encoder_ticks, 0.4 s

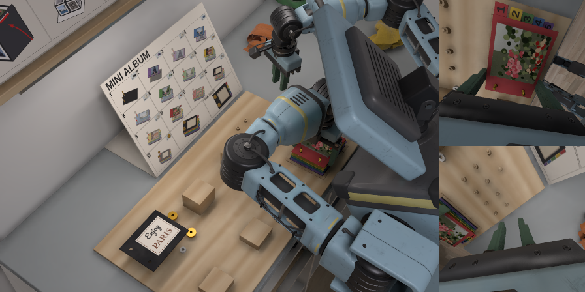R joints 141 39 -106 93 -77 86 -14, 557 -223 109, 0 -1 -100, 91 -41 1, 27. L joints 127 -4 -94 100 92 -86 14, 371 -102 48, 3 2 -100, -100 0 -3, 99. Torso joints 325. Base. Camera 15 846 1224, 37 -53 -76, -82 -58 0
3648,2497,843,3107,1175,3022,1884,27,3493,2003,976,3182,3100,1069,2204,99,325,0,0,2048

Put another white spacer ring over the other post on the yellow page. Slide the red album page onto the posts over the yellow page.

3648,2497,843,3107,1175,3022,1884,27,3493,2003,975,3182,3099,1070,2204,110,325,0,0,2048
